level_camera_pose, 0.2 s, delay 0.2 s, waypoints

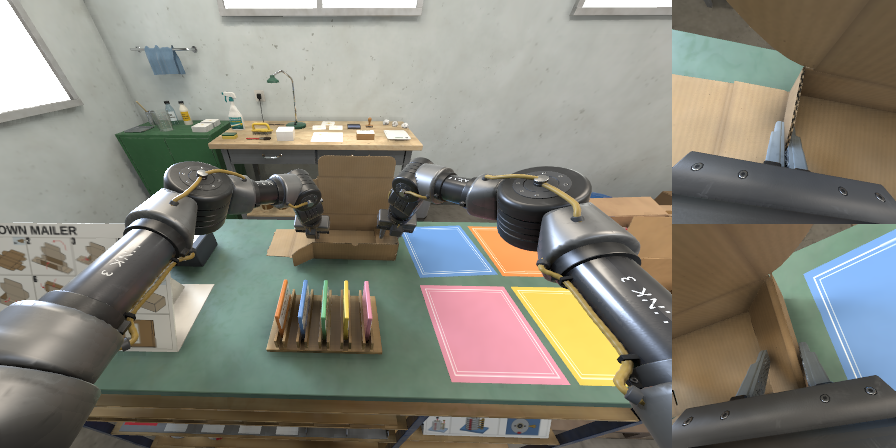R 183 506 584, -2 93 36, 99 7 -12, 41. L -74 537 623, 3 89 45, 100 0 -8, 2. Base. Head 6 38. Camera 562, 0 61 79, 100 0 0
R546626396498593536599507488041 L482634406503589545600500492002 B500500500 E500500

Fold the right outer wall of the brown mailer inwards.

R547634396505594535599499488021 L482637405504591541600500491000
